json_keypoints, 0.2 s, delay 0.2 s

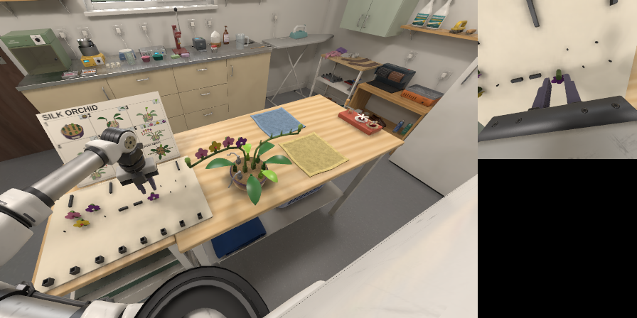R 720 92 71, -1 1 -100, 0 -100 -1, 26. Base. Camera 242 -36 604, 62 -31 -72, -45 -89 0
{"arm": {"points": [721.6, 90.8, 190.8, 720.5, 115.0, 71.1, 720.4, 69.4, 70.6]}, "base": [0.0, 0.0, 0.000]}

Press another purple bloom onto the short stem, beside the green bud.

{"arm": {"points": [721.6, 89.8, 165.6, 722.1, 113.2, 45.7, 721.9, 67.6, 45.5]}, "base": [-0.1, 0.2, 0.000]}
